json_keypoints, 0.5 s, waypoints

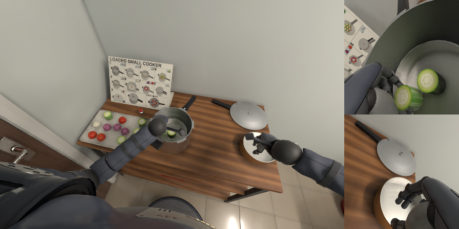R 472 -285 131, 0 0 -100, 96 -26 -1, 26, tips 15 27 125, 24 68 125, 7 67 126, -10 40 66, -21 39 59. L 481 177 81, -2 17 -98, -100 -8 0, 26, tips 15 -19 124, 15 -74 125, 6 -45 63, -10 -42 56, -22 -42 51. Base. Camera 122 20 726, 58 16 -80, 26 -96 0
{"right": {"points": [473.0, -285.1, 250.8, 450.5, -278.7, 130.9, 494.4, -290.7, 130.7], "thumb": [15.2, 26.8, 124.8], "index": [23.6, 67.5, 125.5], "middle": [6.5, 67.2, 125.6], "ring": [-9.9, 40.0, 65.8], "little": [-21.0, 38.7, 59.5]}, "left": {"points": [483.2, 155.7, 199.4, 458.8, 174.7, 81.2, 504.1, 178.4, 81.2], "thumb": [15.3, -19.1, 123.8], "index": [15.3, -74.4, 125.2], "middle": [6.2, -44.8, 62.8], "ring": [-10.0, -42.5, 56.0], "little": [-21.9, -41.9, 50.7]}, "base": [0.0, 0.0, 0.000]}

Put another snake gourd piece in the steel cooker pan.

{"right": {"points": [472.6, -285.1, 251.1, 450.1, -278.7, 131.2, 494.2, -290.7, 131.0], "thumb": [15.3, 26.6, 124.8], "index": [23.6, 67.1, 125.4], "ring": [-9.9, 40.3, 65.3], "little": [-20.6, 38.6, 59.4]}, "left": {"points": [482.3, 155.5, 180.1, 458.9, 174.3, 61.8, 502.8, 178.0, 61.9], "thumb": [15.0, -18.7, 124.2], "index": [15.4, -75.1, 125.2], "middle": [6.2, -44.8, 62.7], "ring": [-10.1, -42.6, 55.9], "little": [-21.4, -41.5, 50.9]}}
